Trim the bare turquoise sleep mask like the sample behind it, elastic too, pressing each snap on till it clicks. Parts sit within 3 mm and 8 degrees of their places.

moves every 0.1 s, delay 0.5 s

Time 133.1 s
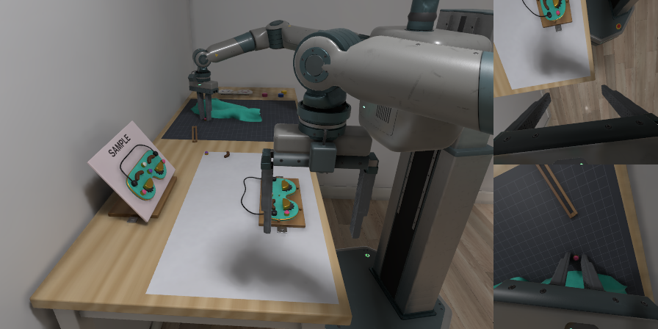C528 R453629608500600499417501556028e534540624 L524587360500600500600500490128e596527314

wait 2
R501493500
R502486498e499493499
R505478491e503490501
R511473481500498500500e504487502
R520468463500496500500
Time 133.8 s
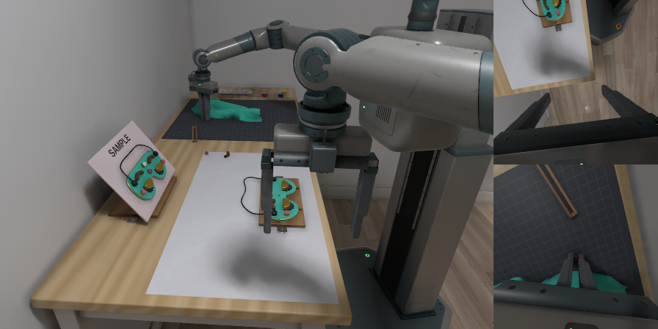C528 R453629608500600499417501556013e534540624 L524587360500600500600500490128e596527314

R528465447500494500500
R535468434500493500500
R540474427500492499500
R542484423500492499500e495489495
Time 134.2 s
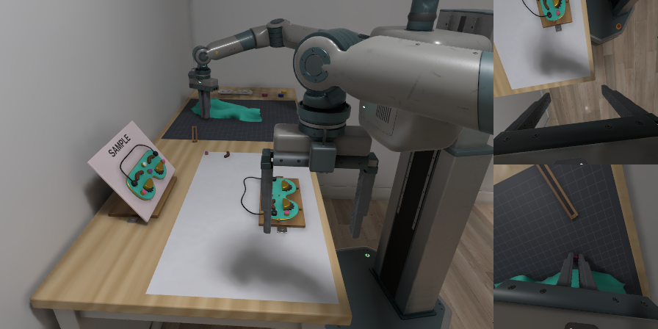C528 R454624606500600499417500555013e535537625 L524587360500600500600500490128e596527314

R542491421500492499500e488488490
R542496421499492499500
R543498421499492499500
R543499421499492499500
